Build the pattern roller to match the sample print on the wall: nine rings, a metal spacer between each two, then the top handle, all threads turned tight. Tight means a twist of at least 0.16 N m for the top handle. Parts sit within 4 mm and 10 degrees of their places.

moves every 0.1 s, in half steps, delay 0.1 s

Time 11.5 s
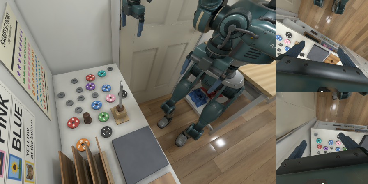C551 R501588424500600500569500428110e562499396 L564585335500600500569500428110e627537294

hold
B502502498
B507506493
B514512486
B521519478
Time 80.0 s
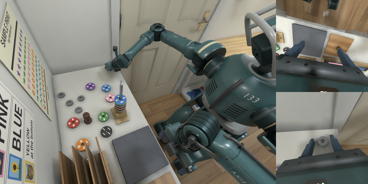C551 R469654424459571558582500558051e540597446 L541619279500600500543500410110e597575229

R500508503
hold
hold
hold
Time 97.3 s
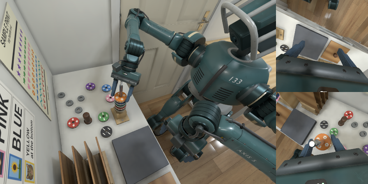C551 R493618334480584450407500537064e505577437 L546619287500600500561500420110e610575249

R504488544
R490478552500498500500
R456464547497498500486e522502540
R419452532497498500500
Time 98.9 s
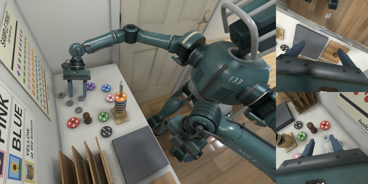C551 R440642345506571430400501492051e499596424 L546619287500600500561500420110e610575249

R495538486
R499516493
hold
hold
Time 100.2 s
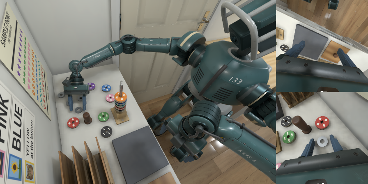C551 R440656338507571430400500491038e499603415 L546619287500600500561500420110e610575249

hold
hold
hold
R500498500500500500492
R501482501500498500500
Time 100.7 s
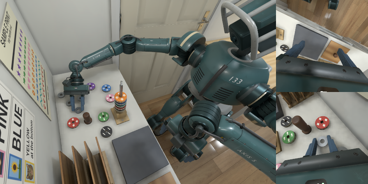C551 R440655338507571430400500491033e499603415 L546619287500600500561500420110e610575249

R504462504500496500500
R516430515500492500500
R531406526500486500500
R543392534500480500500
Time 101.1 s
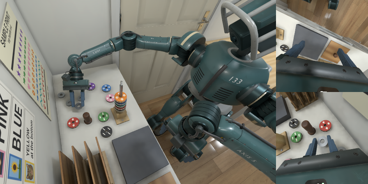C551 R443642341510571430401500485033e499597421 L546619287500600500561500420110e610575249

R553392536500478500500
R562392534500476500500
R566394527500476500500e512462538
R574394517500474500500e511462528
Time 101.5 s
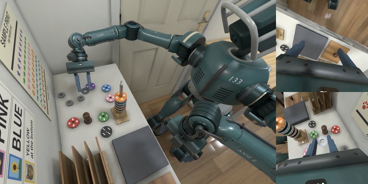C551 R458616348523571433406499467033e502589431 L546619287500600500561500420110e610574249

R579398511501472499500e509466516
R582404502500470497500e507468505
R585406497499468499500
R589414489500466500500
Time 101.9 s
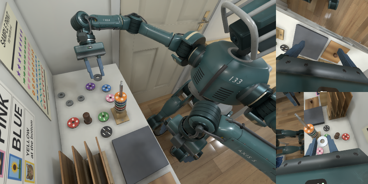C551 R473599348535571439413500450033e503581433 L546619287500600500561500420110e610575249

R586424480500466500500
R565452474501476499500
R540478476500488497500
R518492484499496499500
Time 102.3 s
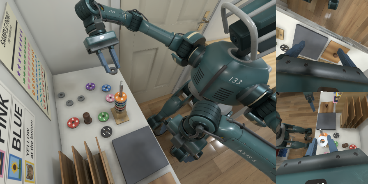C551 R488587343546571446424500435033e502577429 L546619287500600500561500420110e610575249

R506498495
hold
R500502500
R501502499
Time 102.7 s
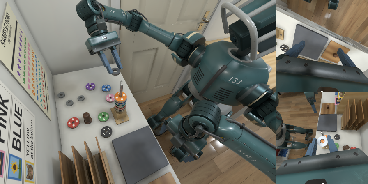C551 R488587343546571446424500435033e502577429 L546619287500600500561500420110e610575249

R509502486
R520502474
R526504466
R528506468
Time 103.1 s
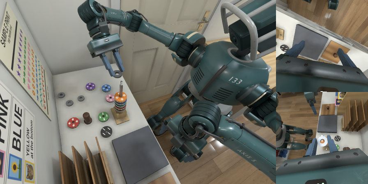C551 R492588337546571446424500435033e502577427 L546619287500600500561500420110e610575249

R518510478
R511512488
R503516495
R501524499
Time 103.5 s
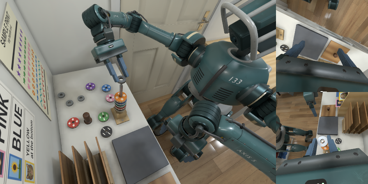C551 R494590335546571446424500435033e501578426 L546619287500600500561500420110e610575249

R499538501e501508510
R499554501
R500566500
R500574500
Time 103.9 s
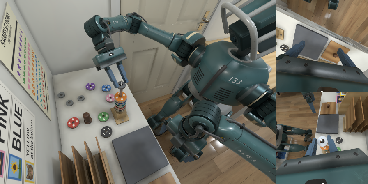C551 R494603335546571446424500435033e502582429 L546619287500600500561500420110e610575249

R500570500
R500558500
R500542500
R500526500
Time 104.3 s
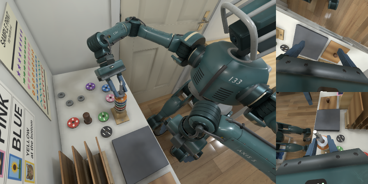C551 R494614335546571446424500435033e502586431 L546619287500600500561500420110e610575249

hold
R499504501
hold
hold
R500500500
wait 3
R500500500500500500510
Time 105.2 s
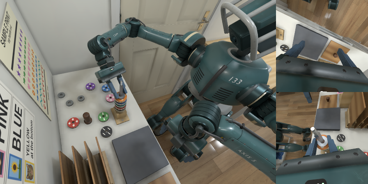C551 R494614335546571446424500435033e502587431 L546619287500600500561500420110e610575249

R500500500500500500507
hold
hold
R496500504500500500507
R485500516
